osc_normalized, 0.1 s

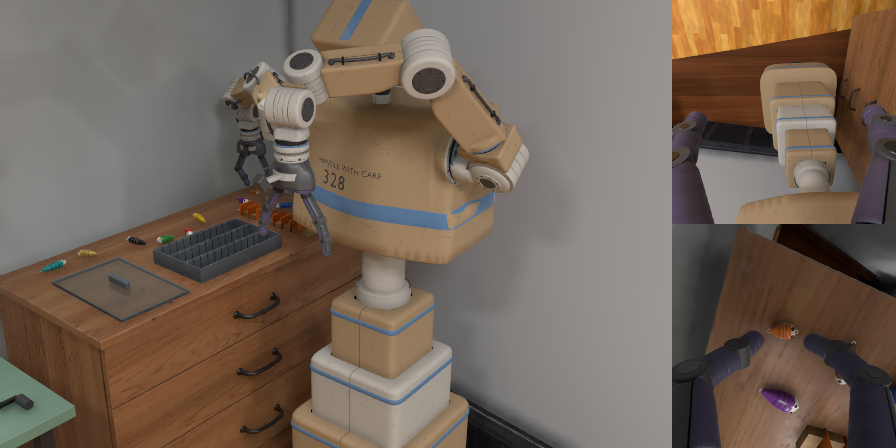R -302 -693 39, -10 -3 -99, -31 95 0, 33, tips 0 -25 146, 0 24 147. L 401 81 294, 0 0 -100, 0 -100 0, 126, tips 0 75 146, 0 -74 147. Base. Camera 1382 948 856, -73 -57 -38, -62 79 0

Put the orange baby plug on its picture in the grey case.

[0.000, -0.003, -0.038, 0.000, 0.000, 0.000, 0.47, 0.000, 0.000, 0.000, 0.000, 0.000, 0.000, 0.000, 0.000, 0.000, 0.000, 0.000, 0.000, -1.00, 0.000, 0.000, 0.000, 0.000, 0.000, 0.000, 0.000, 0.000, 0.000]
